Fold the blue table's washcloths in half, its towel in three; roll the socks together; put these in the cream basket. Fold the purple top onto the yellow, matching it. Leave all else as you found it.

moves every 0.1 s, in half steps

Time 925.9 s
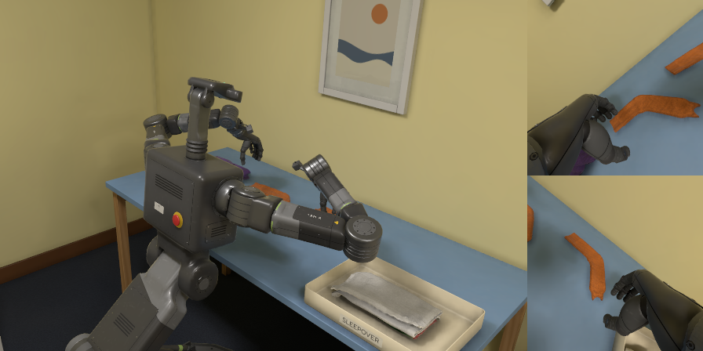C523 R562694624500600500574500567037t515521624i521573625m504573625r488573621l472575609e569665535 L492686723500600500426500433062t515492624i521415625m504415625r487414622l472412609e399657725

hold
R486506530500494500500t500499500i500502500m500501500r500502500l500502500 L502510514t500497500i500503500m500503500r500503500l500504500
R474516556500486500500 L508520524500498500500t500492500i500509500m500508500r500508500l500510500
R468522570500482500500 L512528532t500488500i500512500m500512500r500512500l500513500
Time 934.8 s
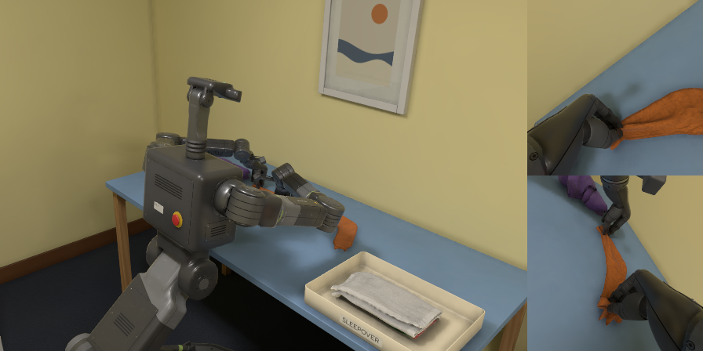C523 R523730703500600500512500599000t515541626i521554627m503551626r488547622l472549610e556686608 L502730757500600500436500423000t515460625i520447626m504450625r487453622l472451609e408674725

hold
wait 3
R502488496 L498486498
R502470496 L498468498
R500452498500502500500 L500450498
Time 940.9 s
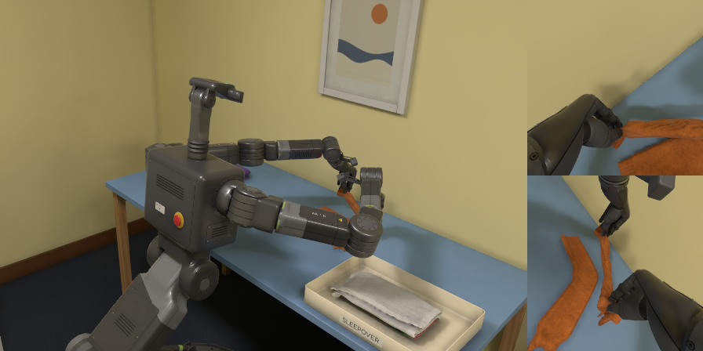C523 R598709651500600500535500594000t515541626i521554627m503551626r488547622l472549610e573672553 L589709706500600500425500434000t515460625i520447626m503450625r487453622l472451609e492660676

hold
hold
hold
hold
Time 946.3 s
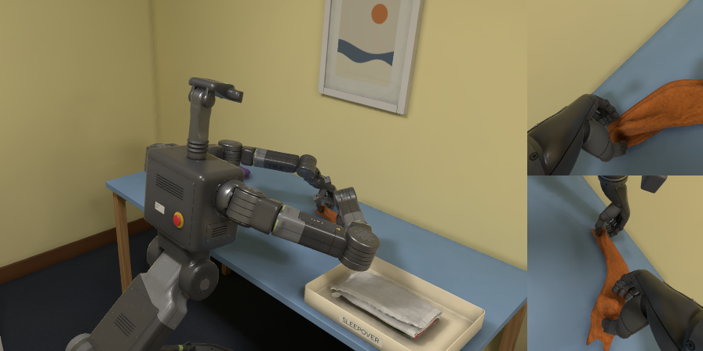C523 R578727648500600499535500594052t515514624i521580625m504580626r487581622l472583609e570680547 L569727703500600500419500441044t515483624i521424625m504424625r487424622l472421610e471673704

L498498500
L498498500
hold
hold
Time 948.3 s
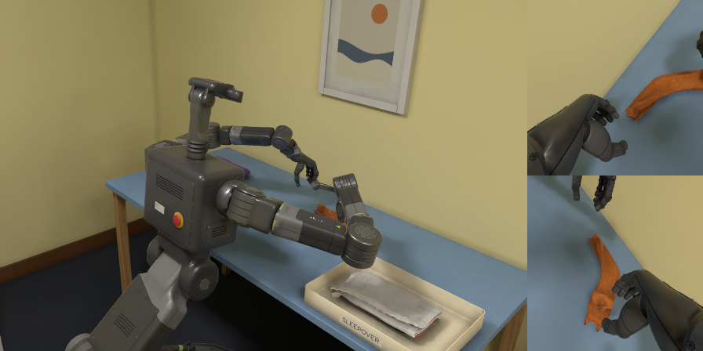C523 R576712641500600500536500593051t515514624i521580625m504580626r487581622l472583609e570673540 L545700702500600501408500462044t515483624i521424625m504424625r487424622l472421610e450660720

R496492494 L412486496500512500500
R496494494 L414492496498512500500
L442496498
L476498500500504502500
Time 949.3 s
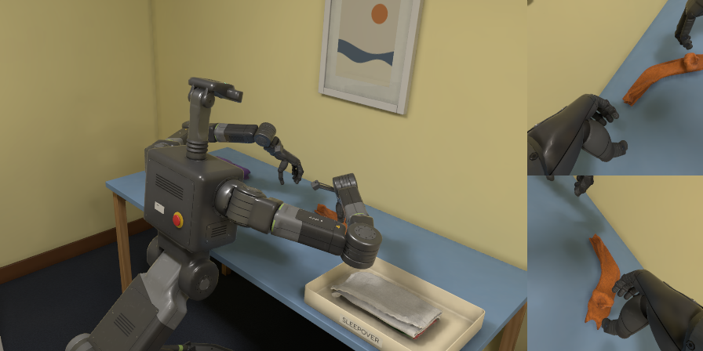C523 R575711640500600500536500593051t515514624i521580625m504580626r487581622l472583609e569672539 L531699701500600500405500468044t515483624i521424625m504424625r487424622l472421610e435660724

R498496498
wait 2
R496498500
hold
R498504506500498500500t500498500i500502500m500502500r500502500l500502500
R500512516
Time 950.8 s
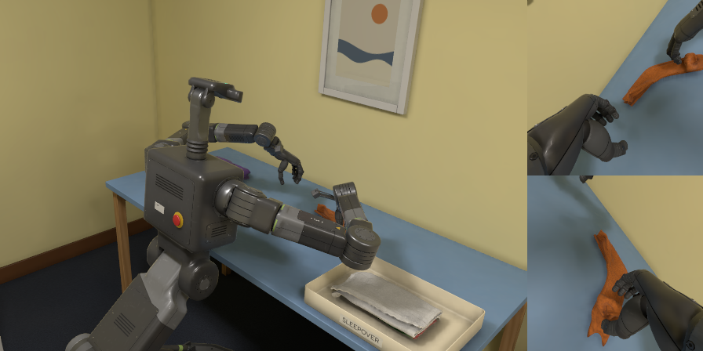C523 R576722646500600499532501595055t515512624i521582625m504582626r487582622l472585609e570677545 L531699701500600500405500468044t515483624i521424625m504424625r487424622l472421610e435660724

R498528500
R498528500
R498522498
R498512498
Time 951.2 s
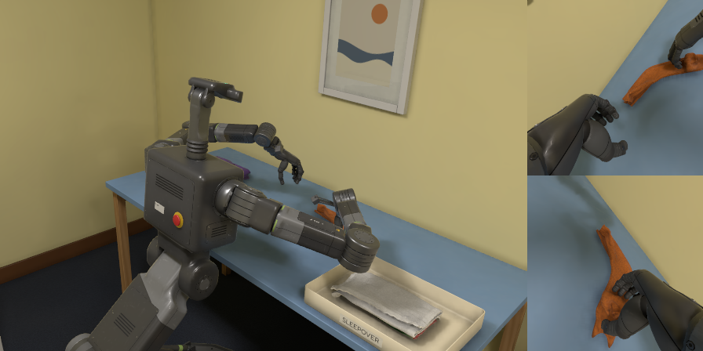C523 R576728646500600500532500595055t515512624i521582625m504582626r487582622l472585609e569679544 L531699701500600500405500468044t515483624i521424625m504424625r487424622l472421610e435660724

R498502500
hold
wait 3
R498500500
R498502500
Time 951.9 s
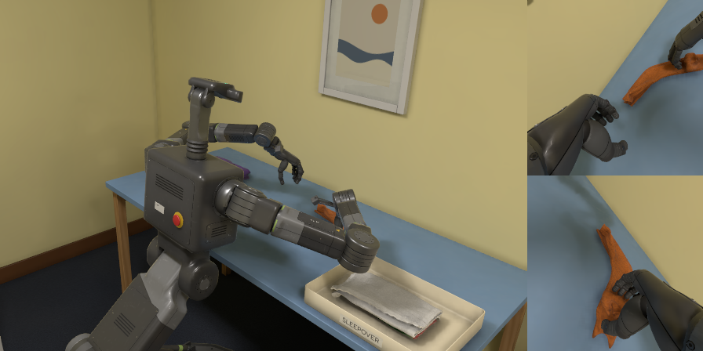C523 R576728646500600500532500595055t515512624i521582625m504582626r487582622l472585609e569680545 L531699701500600500405500468044t515483624i521424625m504424625r487424622l472421610e435660724

R498504498
R498504498
R498504498
R498504500
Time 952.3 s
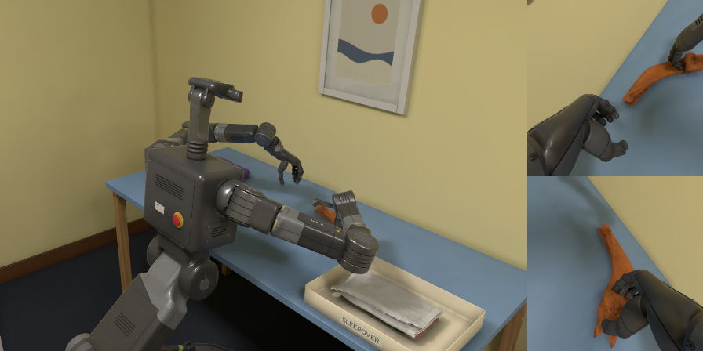C523 R576730646500600500532500595055t515512624i521582625m504582626r487582622l472585609e569680544 L531699701500600500405500468044t515483624i521424625m504424625r487424622l472421610e435660724

hold
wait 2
Rt500505500i500495500m500495500r500495500l500495500
hold
Rt500505500i500495500m500495500r500495500
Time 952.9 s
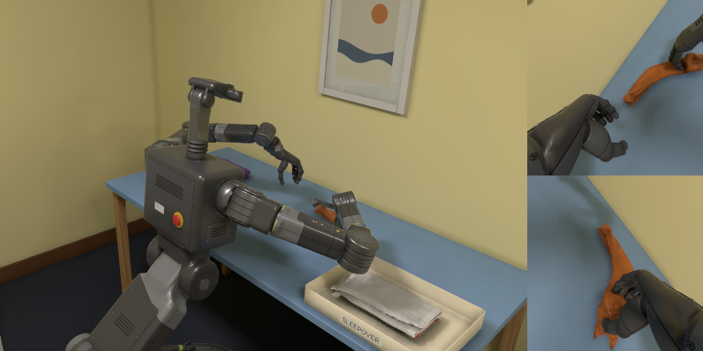C523 R576730646500600500532500595049t515515624i521579625m504579626r487579622l472581609e569680544 L531699701500600500405500468044t515483624i521424625m504424625r487424621l472421610e435660724

Rt500504500i500495500m500495500r500495500l500496500
Rt500504500i500495500m500495500r500495500l500495500
Rt500504500i500495500m500495500r500495500
Rt500504500i500495500m500495500r500494500l500495500
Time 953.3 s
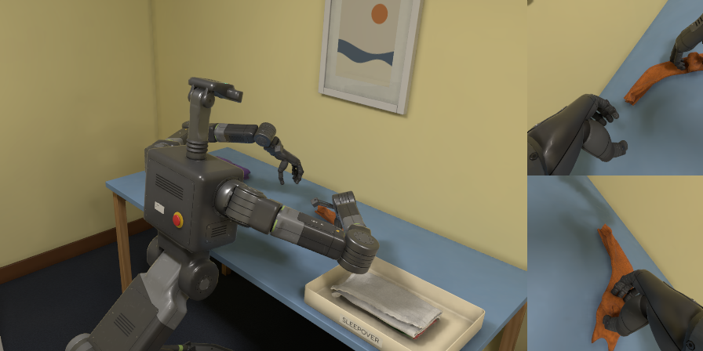C523 R576730646500600500532500595039t515520624i521573625m504573625r487573622l472576609e569680544 L531699701500600500405500468044t515483624i521424625m504424625r487424622l472421610e435660724

Rt500504500i500495500m500495500r500494500l500495500
R498500500t500504500i500495500m500495500r500494500l500495500
R498502500t500504500i500495500m500495500r500494500l500495500
Rt500505500i500495500m500495500r500494500l501495500
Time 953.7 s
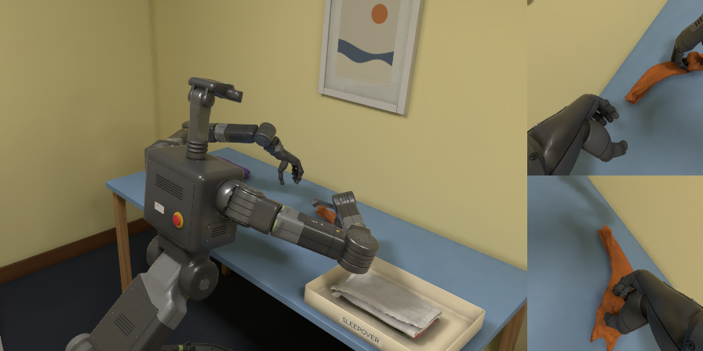C523 R576730646500600500532500595028t515524625i521568625m504567625r487566622l472570609e569680544 L531699701500600500405500468044t515483624i521424625m504424625r487424622l472421610e435660724

R498504498t500505500i500495500m500495500r500494500l501495500
Rt500505500i500495500m500495500r500494500l500495500
Rt499505500i500495500m500495500r500494500l500495500
Rt499505500i500495500m500495500r500494500l500495500
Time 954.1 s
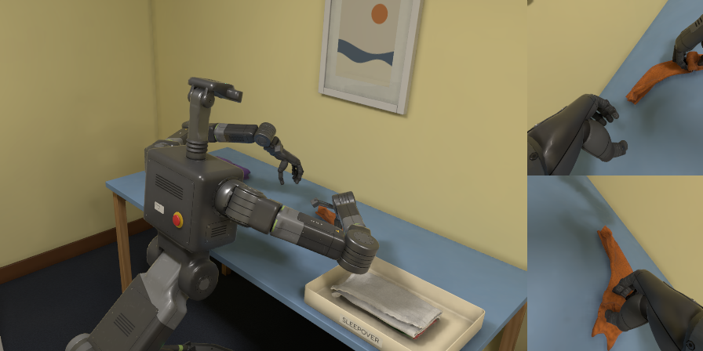C523 R576730646500600500532500595017t515530625i521562626m504561625r487558622l472563609e569681544 L531699701500600500405500468044t515483624i521424625m504424625r487424622l472421610e435660724

Rt500505500i500495500m500495500r500494500l500494500
Rt500506500i500494500m500495500r500494500l500495500
R498504498t500506500i500494500m500495500r500494500l500495500
Rt500507500i500494500m500495500r500494499l500494500
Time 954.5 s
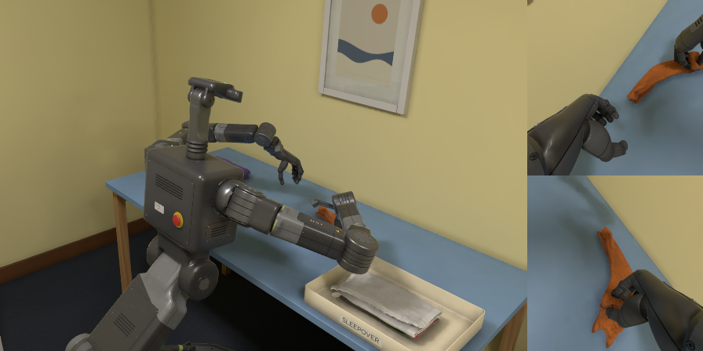C523 R576730646500600500532500595007t515534625i521556626m504556625r487551622l472557609e569681544 L531699701500600500405500468044t515483624i521424625m504424625r487424622l472421610e435660724

Rt500508499i500493499m500495500l500494500
Rt500509499i500492499m500494500l500494500
Rt500505498i500497499m500494499
Rt501518495i499491497m501496498
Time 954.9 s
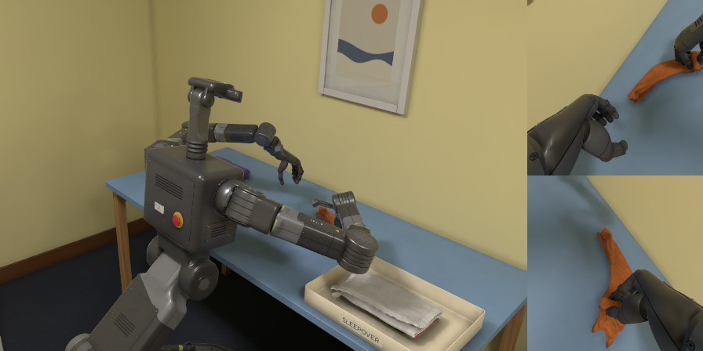C523 R576730647500600500532500595003t515534626i521552626m503553626r487547621l472550610e569681545 L531699701500600500405500468044t515483624i521424625m504424625r487424622l472421610e436660724

R498504496t503531488i498485494m501493496
Rt505541482i498482492m501491495
Rm501490495
R498504498
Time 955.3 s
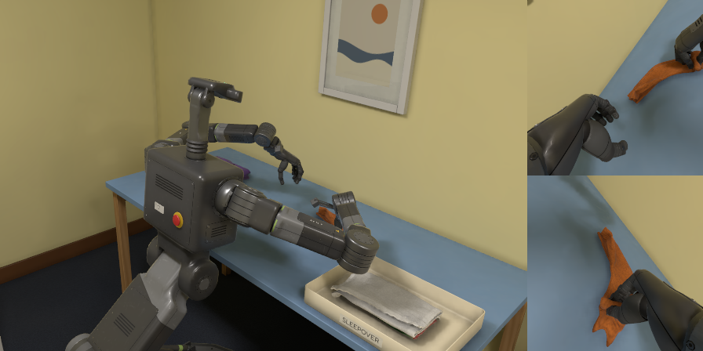C523 R576730646500600500532500595002t515536626i521552626m504553626r487547621l472549609e569680544 L531699701500600500405500468044t515483624i521424625m504424625r487424622l472421610e436660724

hold
hold
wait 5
R496482502
R496462504500502500500
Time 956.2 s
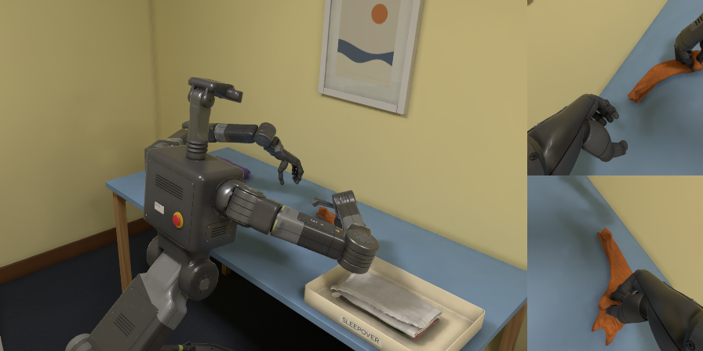C523 R576728646500600500532500595001t515536626i522552626m504553626r487547621l472549609e569680545 L531699701500600500405500468044t515483624i521424625m504424625r487424622l472421610e436660724

R496444508500504500500t504538482
R496442510500504500500i497480491
R496442512500504500500
R496444512
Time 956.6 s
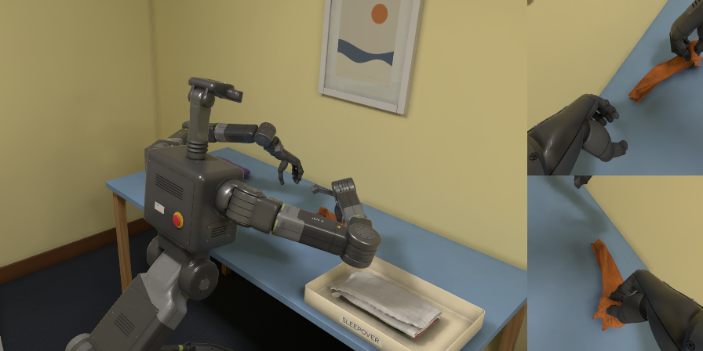C523 R576717648500600500535500594001t515536626i522552626m504553626r487547621l472549609e571677547 L531699701500600500405500468044t515483624i521424625m504424625r487424622l472421610e435660724

R496444512500504500500
R496444512500504500500
R496446512502504498500
R496446514502504498500
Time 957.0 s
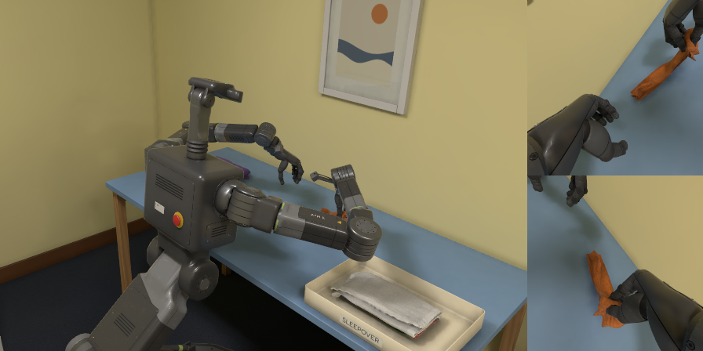C523 R575707651500600500537499593001t515536626i522552626m504553626r487547621l472549609e572674550 L531699701500600500405500468044t515483624i521424625m504424625r487424622l472421610e435660724

R494446514504504498500
R494448516504504498500
R496448518504504498500
R496448518504504498500
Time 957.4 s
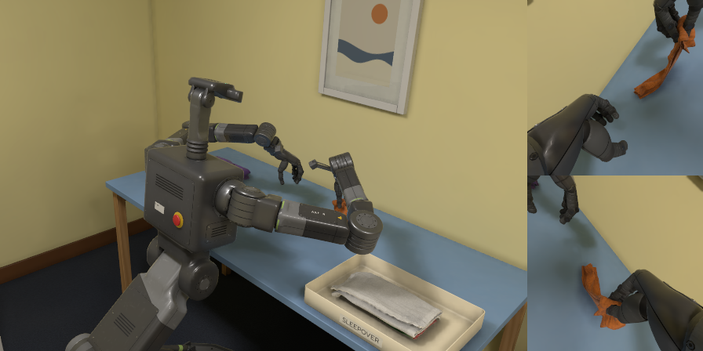C523 R575697655501600503540497592001t515536626i522552626m504554626r487547621l472549609e573671554 L531699701500600500405500468044t515483624i521424625m504424625r487424622l472421610e435660724

R496448520504504498500
R494448520504504498500
R496448522504504498500
R496448522504504498500
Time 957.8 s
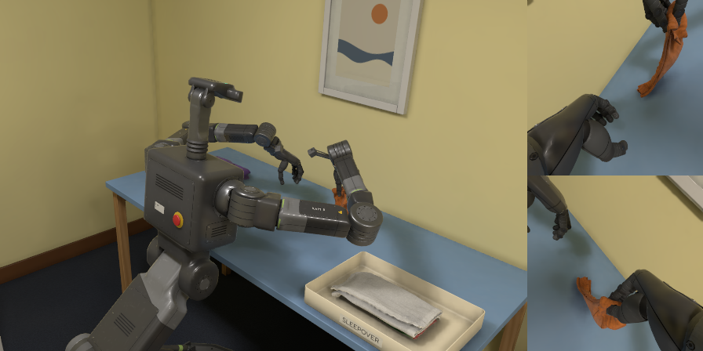C523 R574687659503600506542494590001t515536626i522552626m504554626r487547621l472549609e574667560 L531699701500600500405500468044t515483624i521424625m504424625r487424622l472421610e435660724

R496450524504504498500
R494452524504504498500
R496468514
R496486504
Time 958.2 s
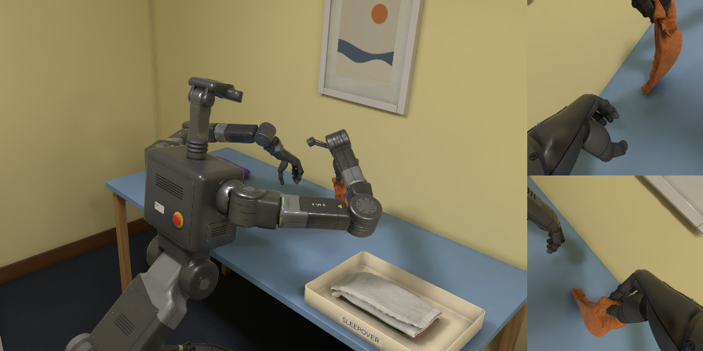C523 R574679663504600508544491589001t515536626i522552626m504554626r487547621l472549609e574664565 L531699701500600500405500468044t515483624i521424625m504424625r487424621l472421610e435660724

hold
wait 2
R500498500
R500500500
hold
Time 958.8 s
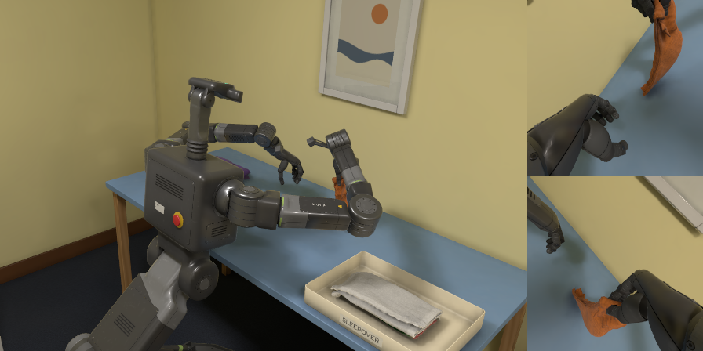C523 R574679663504600508544491589001t515536626i522552626m504554626r487547621l472549609e574664565 L531699701500600500405500468044t515483624i521424625m504424625r487424622l472421610e435660724

hold
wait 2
R498494498500502500500 L496496500
R490480498500504500500 L490490508
R478464496500506500500 L482482516
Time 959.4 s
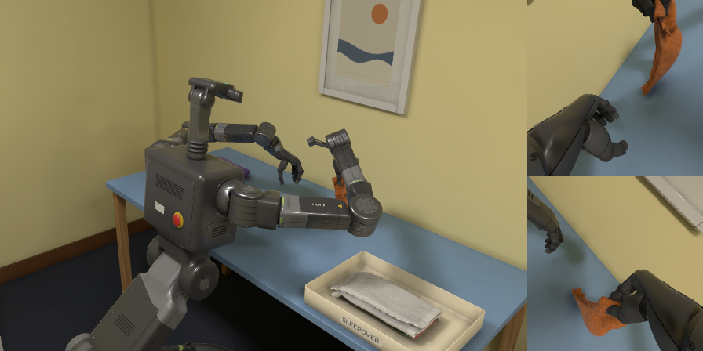C523 R574679663504600508545492589001t515536626i522552626m504554626r487547621l472549609e574663566 L531698702500600500405500468044t515483624i521424625m504424625r487424622l472421610e435660725

R472454496500508500500 L478478522
R470452496500508500500 L476478522
R472452498500508500500 L478478520
R474452498500508500500 L478478520498500500500
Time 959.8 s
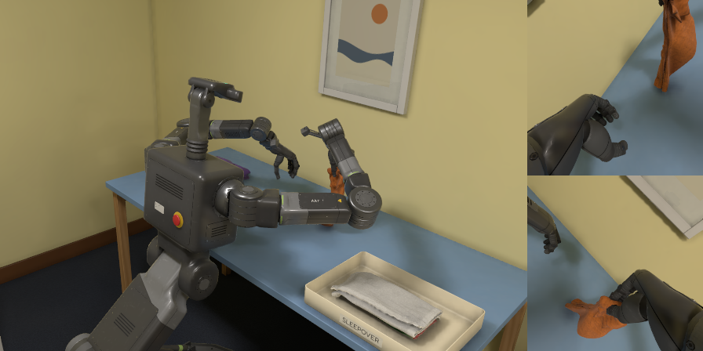C523 R569670662504600508550491586001t515536626i522552626m504554626r487547621l472549609e574658569 L526694706500600500405500468044t515483624i521424625m504424625r487424622l472421610e430659726

R474454496500508500500 L478478520
R474454496498508500500 L476478522
R472452496498508500500 L476478522e472488504
R474456496500508500500 L478480520
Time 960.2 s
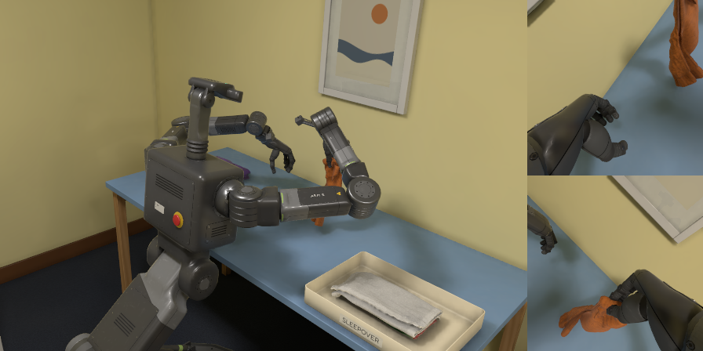C523 R564661662504600507555492583001t515536626i522552626m504554626r487547621l472549609e574653573 L522690710500600500405500468044t515483624i521424625m504424625r487424622l472421610e425657726

R482470496 L486486512
hold
hold
hold
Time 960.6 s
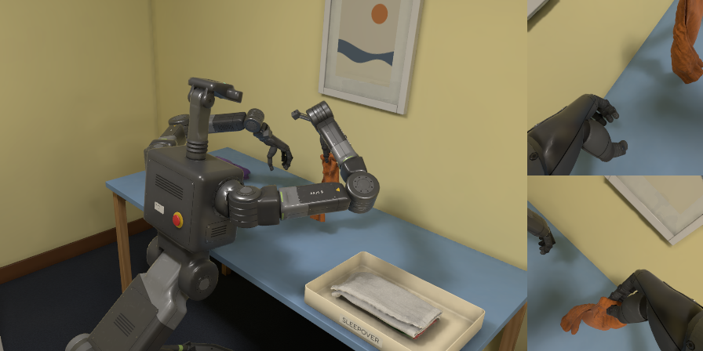C523 R561657661504600507557492582001t514536626i522552626m504554626r487547621l472549609e573650575 L521689712500600499405500468044t515483624i521424625m504424625r487424622l472421610e423656727

hold
hold
L500498496
R498498498500502498500
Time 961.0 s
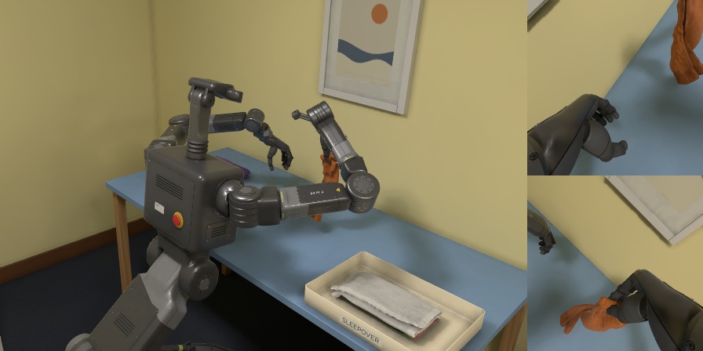C523 R561657661504600507557492582001t514536626i522552626m504554626r487547621l472549609e573650575 L521689712500600500405500468044t515483624i521424625m504424625r487424622l472421610e423656727

hold
R498498500500500500500
hold
hold
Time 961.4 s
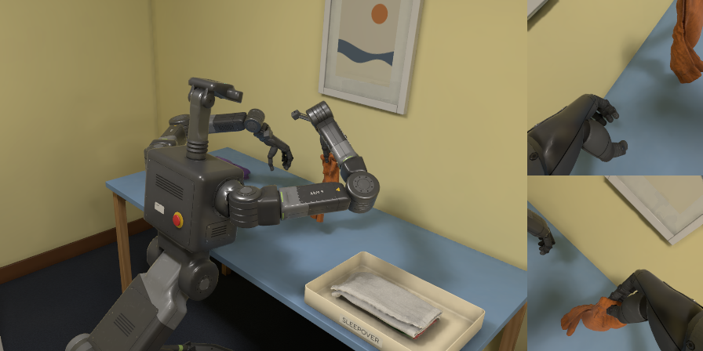C523 R562657661505600507557492582001t514536626i522552626m504554626r487547621l472549609e573650575 L521689712500600500405500468044t515483624i521424625m504424625r487424622l472421610e423656727

B497500500
B488500500
B475500500
B461500500
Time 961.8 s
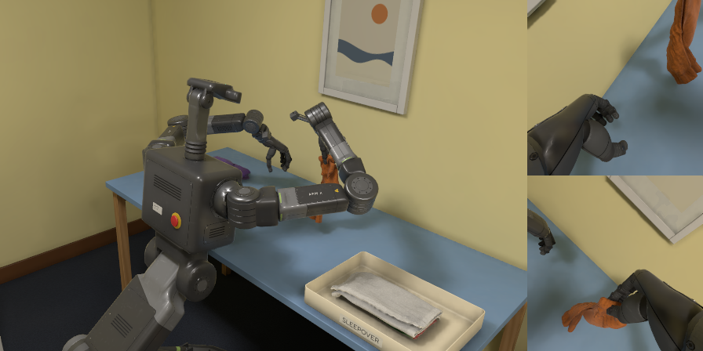C523 R559658659504600506557492582001t514536626i522552626m504554626r487547621l472549609e570650572 L518690709499600499405499468044t515483624i521424625m504424625r487424622l472421610e419656723

B450500500
R494494492 B443500500
B440500500
B438500500
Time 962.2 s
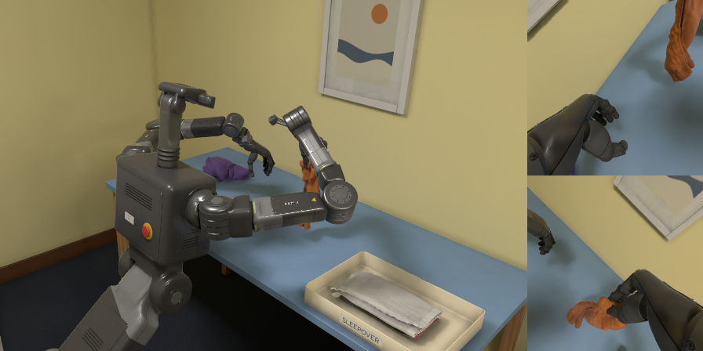C523 R540657641505600507557491582001t514536626i522552626m504554626r487547621l472549609e552650555 L499688692500600500405500468044t515483624i521424625m504424625r487424622l472421610e402656707

B443500501
B450500501
B460500500
B472500500
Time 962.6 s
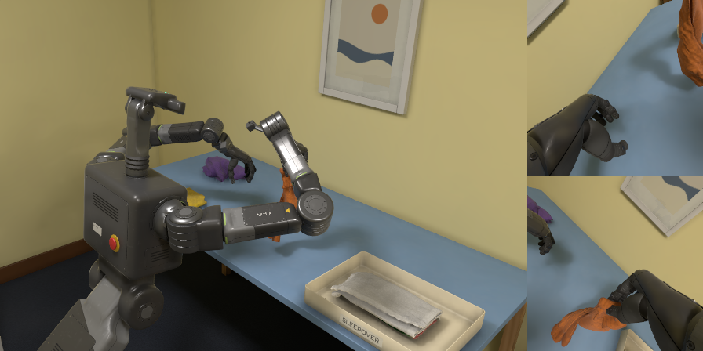C523 R524657626505600507557491582001t514536626i522552626m504554626r487547621l472549609e536650540 L483688676500600500405500468044t515483624i521424625m504424625r487424622l472421610e386656691

B485500500
hold
hold
hold
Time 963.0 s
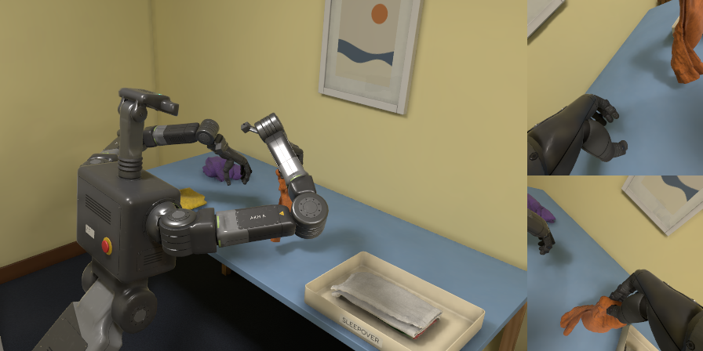C523 R522658624505600507557492582001t514536626i522552626m504554626r487547621l472549609e533650537 L481689674500600500405500468044t515483624i521424625m504424625r487424622l472421610e383656689

hold
hold
hold
hold
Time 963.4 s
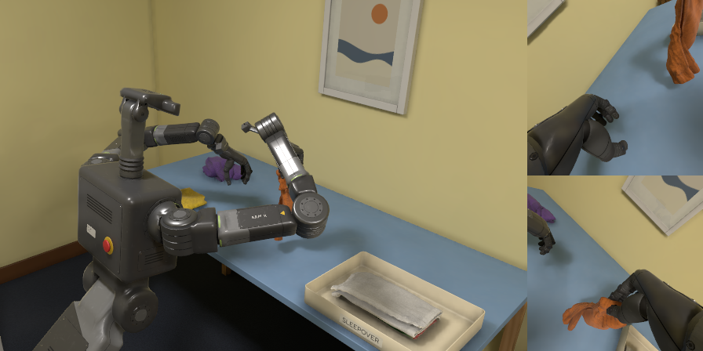C523 R521657624505600507557492582001t514536626i522552626m504554626r487547621l472549609e533650537 L481689674500600500405500468044t515483624i521424625m504424625r487424622l472421610e383656689

hold
hold
hold
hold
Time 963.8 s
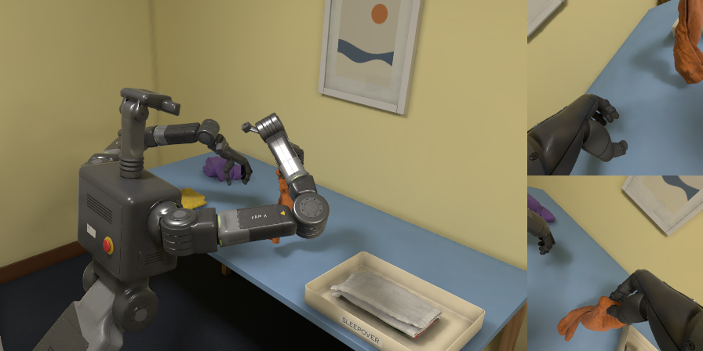C523 R522657624505600507557492582001t514536626i522552626m504554626r487547621l472549609e533650537 L481689674500600499405500468044t515483624i521424625m504424625r487424622l472421610e383656689

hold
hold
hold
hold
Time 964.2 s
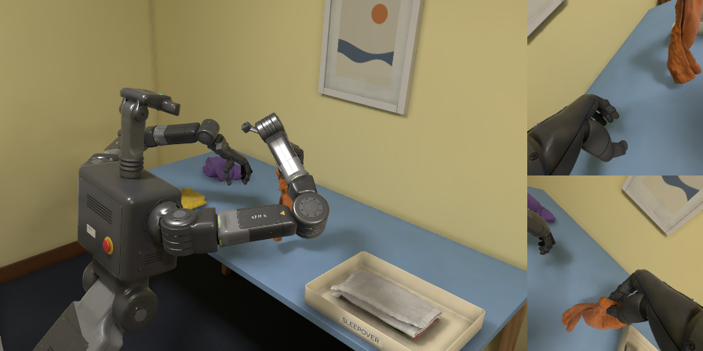C523 R522657624505600507557492582001t514536626i522552626m504554626r487547621l472549609e533650537 L481689674500600500405500468044t515483624i521424625m504424625r487424622l472421610e383656689

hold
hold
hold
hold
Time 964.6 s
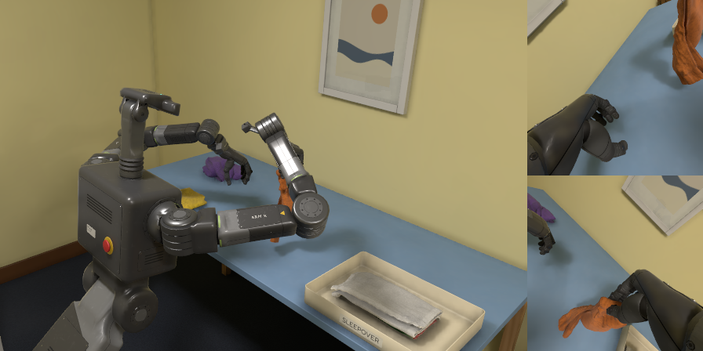C523 R522657624505600507557492582001t514536626i522552626m504554626r487547621l472549609e533650537 L481689674500600500405500468044t515483624i521424625m504424625r487424622l472421610e383656689

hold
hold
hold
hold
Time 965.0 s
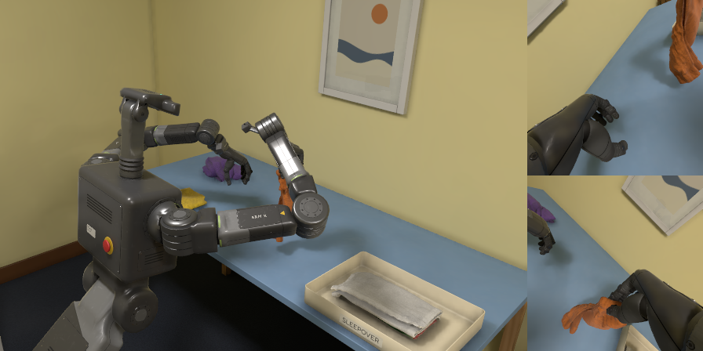C523 R522657624505600507557492582001t514536626i522552626m504554626r487547621l472549609e533650537 L481689674500600500405500468044t515483624i521424625m504424625r487424621l472421610e383656689

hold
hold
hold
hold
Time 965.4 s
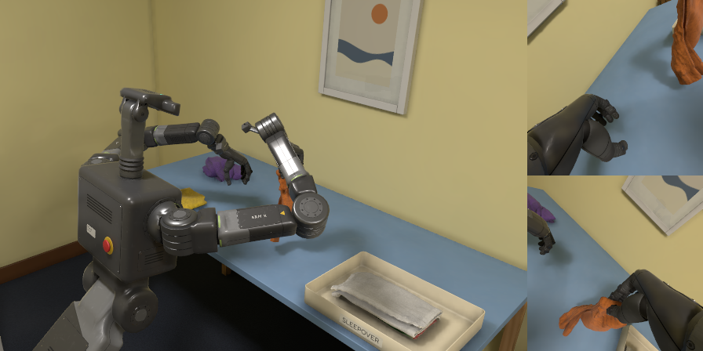C523 R522657624505600507557492582001t514536626i522552626m504554626r487547621l472549609e533650537 L481689674500600500405500468044t515483624i521424625m504424625r487424622l472421610e383656689

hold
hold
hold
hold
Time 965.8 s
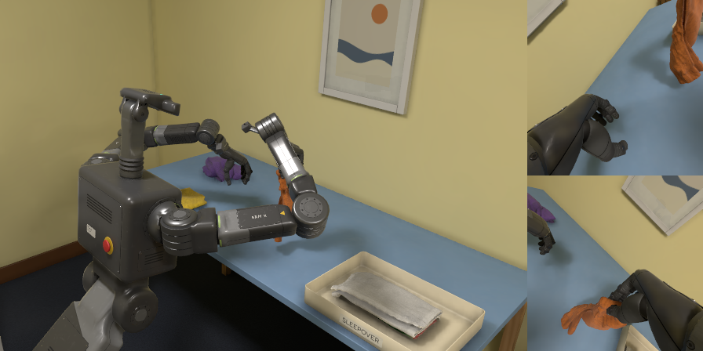C523 R522657624505600507557492582001t514536626i522552626m504554626r487547621l472549609e533650537 L481689674500600500405500468044t515483624i521424625m504424625r487424621l472421610e383656689

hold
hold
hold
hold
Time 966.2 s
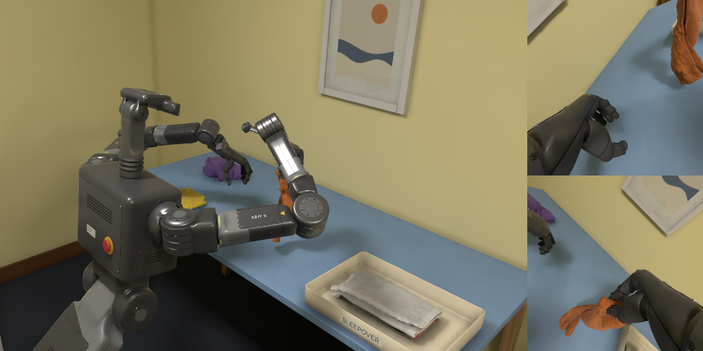C523 R522657624505600507557492582001t514536626i522552626m504554626r487547621l472549609e533650537 L481689674500600500405500468044t515483624i521424625m504424625r487424622l472421610e383656689

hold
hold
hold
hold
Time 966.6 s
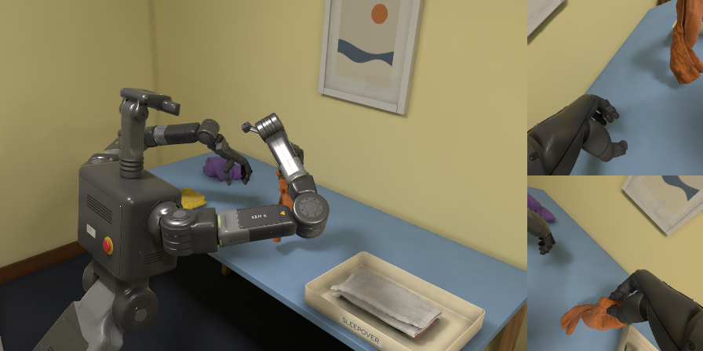C523 R522657624505600507557492582001t514536626i522552626m504554626r487547621l472549609e533650537 L481689674500600500405500468044t515483624i521424625m504424625r487424622l472421610e383656689

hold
R500498468500502500500
R502498440498504502500
R502498426498506502500
